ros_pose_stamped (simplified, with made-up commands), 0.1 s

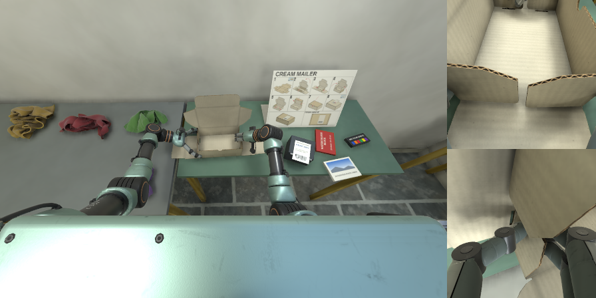R 581 -88 32, 45 45 -77, -27 89 37, 0, tips 0 -2 142, 12 12 148, -12 9 147. L 547 125 32, 6 -88 -47, -100 -8 1, 126, tips 0 81 139, 12 -81 141, -12 -77 142. Base. Head 0 60. Camera 119 1 711, 50 0 -87, 0 -100 0
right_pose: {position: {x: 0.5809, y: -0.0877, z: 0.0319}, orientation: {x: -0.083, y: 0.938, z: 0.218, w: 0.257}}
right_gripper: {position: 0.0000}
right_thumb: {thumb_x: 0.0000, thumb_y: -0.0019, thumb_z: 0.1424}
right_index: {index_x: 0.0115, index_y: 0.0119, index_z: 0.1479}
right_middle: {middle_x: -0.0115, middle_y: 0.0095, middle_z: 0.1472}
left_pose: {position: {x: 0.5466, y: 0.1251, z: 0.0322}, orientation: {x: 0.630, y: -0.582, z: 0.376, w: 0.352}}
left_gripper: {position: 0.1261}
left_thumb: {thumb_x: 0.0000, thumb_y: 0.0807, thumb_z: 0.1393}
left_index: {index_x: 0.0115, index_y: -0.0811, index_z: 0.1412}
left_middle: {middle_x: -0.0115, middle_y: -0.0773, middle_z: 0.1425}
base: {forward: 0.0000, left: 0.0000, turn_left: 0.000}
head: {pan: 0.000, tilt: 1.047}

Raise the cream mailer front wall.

right_pose: {position: {x: 0.5807, y: -0.0858, z: 0.0275}, orientation: {x: -0.084, y: 0.939, z: 0.222, w: 0.248}}
right_thumb: {thumb_x: 0.0000, thumb_y: 0.0073, thumb_z: 0.1398}
right_index: {index_x: 0.0115, index_y: -0.0170, index_z: 0.1295}
right_middle: {middle_x: -0.0115, middle_y: -0.0177, middle_z: 0.1315}
left_pose: {position: {x: 0.5477, y: 0.1254, z: 0.0328}, orientation: {x: 0.626, y: -0.587, z: 0.375, w: 0.351}}
left_gripper: {position: 0.1237}
left_thumb: {thumb_x: 0.0000, thumb_y: 0.0487, thumb_z: 0.1503}
left_index: {index_x: 0.0115, index_y: -0.0571, index_z: 0.1492}
left_middle: {middle_x: -0.0115, middle_y: -0.0433, middle_z: 0.1525}
head: {pan: 0.000, tilt: 1.046}
